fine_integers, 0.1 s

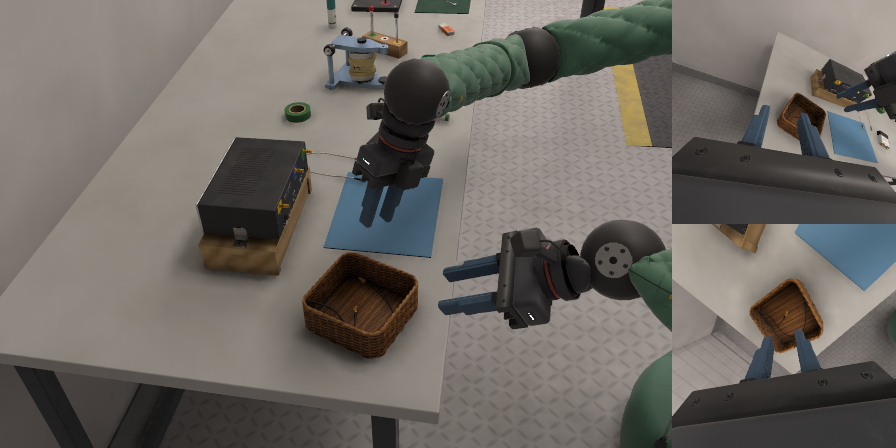R 860 286 1040, 27 11 -95, -68 -68 -28, 30. L 747 472 1076, 87 -18 -47, -10 -98 19, 40. Camera 768 1095 1710, 15 -75 -64, -99 -13 -7
86023,28569,104028,-26790,11376,-3105,3039,74704,47209,107584,25224,176,14876,3956

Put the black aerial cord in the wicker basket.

85669,28448,104736,-26827,11386,-3064,3039,74737,47207,107565,25214,173,14889,3956
